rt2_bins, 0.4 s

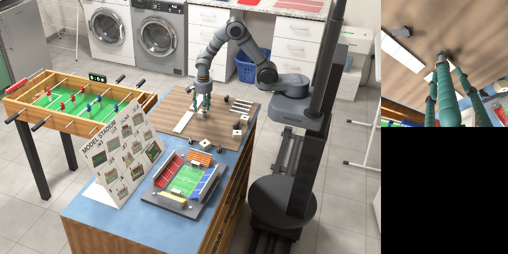R 508 157 42, 0 -1 -100, -100 -6 0, 65. Base. Camera -78 1717 1173, 31 -74 -60, -92 -39 1

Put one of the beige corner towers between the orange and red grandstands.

0 128 128 128 128 128 128 170 128 128 128
